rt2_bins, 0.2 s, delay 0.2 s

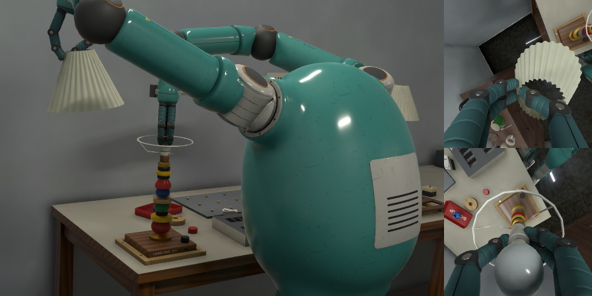R 368 149 296, 1 0 -100, -77 64 -1, 19, tips 0 -19 145, 12 17 146, -12 17 146. L 391 424 501, 13 17 -98, -61 -76 -21, 0, tips 0 8 145, 12 -6 147, -12 -7 147. Base. Camera -885 1181 601, 70 -69 -19, -69 -72 7

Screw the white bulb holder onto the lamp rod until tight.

0 128 128 128 128 129 37 247 128 128 128 128 128 128 128 128 128 128 128 128 128 128 128 255 128 128 128 128 128 128 128 128 128 128 128 128
